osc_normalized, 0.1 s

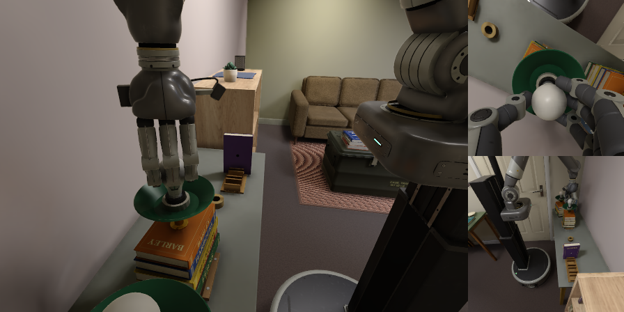R 554 195 295, 0 0 -100, -44 90 0, 47, tips 0 -32 175, 30 23 177, 0 39 178, -30 24 177. Base. Camera 385 532 510, 13 -88 -46, -99 -16 2

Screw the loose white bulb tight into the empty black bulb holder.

[-0.006, -0.003, 0.000, 0.001, 0.001, -0.328, 0.57, 0.000, 0.000, 0.000, 0.000, 0.000, 0.000, 0.000, 0.000, 0.000, 0.000, 0.000, 0.000, 0.000, 0.000, 0.000]
